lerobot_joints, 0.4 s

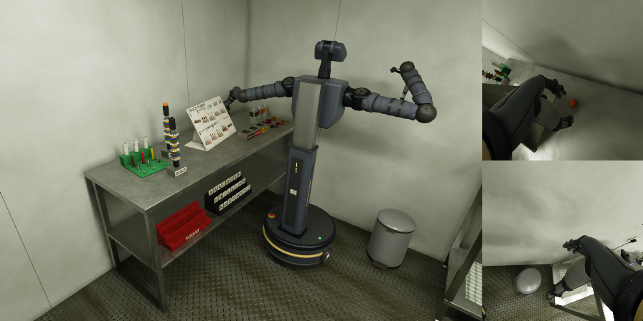R joints 113 99 -69 134 -96 107 -123, 330 -429 1179, 0 0 -100, 87 -50 0, 96, tips 15 -12 123, 21 106 124, 4 106 125, -13 107 122, -28 104 102. L joints 127 117 -124 68 39 -92 103, 99 823 879, 0 -1 -100, 83 -56 1, 48, tips 15 -15 124, 23 -79 125, 7 -79 125, -10 -40 66, -22 -39 59. Torso joints 704. Base. Camera -1595 -652 1613, 71 54 -46, 61 -79 2
{"right_j1.pos": 113.4, "right_j2.pos": 99.1, "right_j3.pos": -69.3, "right_j4.pos": 134.0, "right_j5.pos": -95.9, "right_j6.pos": 106.9, "right_j7.pos": -122.6, "right_grip.pos": 100, "right_thumb_x.pos": 14.9, "right_thumb_y.pos": -12.1, "right_thumb_z.pos": 123.1, "right_index_x.pos": 21.1, "right_index_y.pos": 105.6, "right_index_z.pos": 124.2, "right_middle_x.pos": 4.0, "right_middle_y.pos": 106.3, "right_middle_z.pos": 125.3, "right_ring_x.pos": -12.5, "right_ring_y.pos": 106.7, "right_ring_z.pos": 121.6, "right_little_x.pos": -28.1, "right_little_y.pos": 104.4, "right_little_z.pos": 102.2, "left_j1.pos": 127.1, "left_j2.pos": 117.4, "left_j3.pos": -124.0, "left_j4.pos": 67.8, "left_j5.pos": 39.4, "left_j6.pos": -92.2, "left_j7.pos": 103.1, "left_grip.pos": 50, "left_thumb_x.pos": 14.9, "left_thumb_y.pos": -15.2, "left_thumb_z.pos": 124.2, "left_index_x.pos": 23.3, "left_index_y.pos": -78.6, "left_index_z.pos": 125.3, "left_middle_x.pos": 6.6, "left_middle_y.pos": -78.7, "left_middle_z.pos": 125.1, "left_ring_x.pos": -9.8, "left_ring_y.pos": -40.0, "left_ring_z.pos": 66.3, "left_little_x.pos": -21.6, "left_little_y.pos": -39.4, "left_little_z.pos": 59.1, "t1.pos": 704.3, "forward.pos": 0.0, "left.pos": 0.0, "turn_left.pos": 0.0}

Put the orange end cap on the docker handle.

{"right_j1.pos": 113.3, "right_j2.pos": 99.1, "right_j3.pos": -69.3, "right_j4.pos": 134.1, "right_j5.pos": -95.9, "right_j6.pos": 106.9, "right_j7.pos": -122.6, "right_grip.pos": 100, "right_thumb_x.pos": 14.9, "right_thumb_y.pos": -12.0, "right_thumb_z.pos": 123.1, "right_index_x.pos": 21.1, "right_index_y.pos": 105.6, "right_index_z.pos": 124.3, "right_middle_x.pos": 3.9, "right_middle_y.pos": 106.3, "right_middle_z.pos": 125.3, "right_ring_x.pos": -12.6, "right_ring_y.pos": 106.7, "right_ring_z.pos": 121.6, "right_little_x.pos": -28.2, "right_little_y.pos": 104.3, "right_little_z.pos": 102.2, "left_j1.pos": 130.5, "left_j2.pos": 115.5, "left_j3.pos": -129.7, "left_j4.pos": 60.8, "left_j5.pos": 40.8, "left_j6.pos": -89.6, "left_j7.pos": 105.2, "left_grip.pos": 51, "left_thumb_x.pos": 15.1, "left_thumb_y.pos": -15.0, "left_thumb_z.pos": 124.2, "left_index_x.pos": 23.8, "left_index_y.pos": -78.6, "left_index_z.pos": 125.4, "left_middle_x.pos": 6.6, "left_middle_y.pos": -78.7, "left_middle_z.pos": 125.5, "left_ring_x.pos": -9.9, "left_ring_y.pos": -40.8, "left_ring_z.pos": 65.8, "left_little_x.pos": -21.4, "left_little_y.pos": -39.4, "left_little_z.pos": 59.1, "t1.pos": 704.4, "forward.pos": 0.2, "left.pos": 0.0, "turn_left.pos": 0.0}
